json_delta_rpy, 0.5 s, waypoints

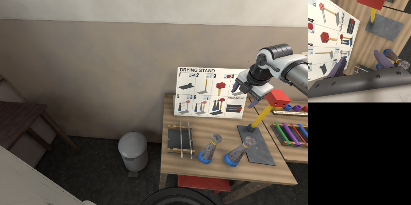R 801 -128 276, 27 -3 -96, -60 -78 -15, 84. Base. Camera 243 35 686, 64 30 -71, 43 -90 0

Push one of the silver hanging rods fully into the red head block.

{"arm": {"position": {"x": -66.4, "y": 110.2, "z": -81.0}, "rotation": {"roll": -7.2, "pitch": -11.1, "yaw": 31.6}}, "base": {"forward": 0.0, "left": -0.1, "turn_left": 0.0}}
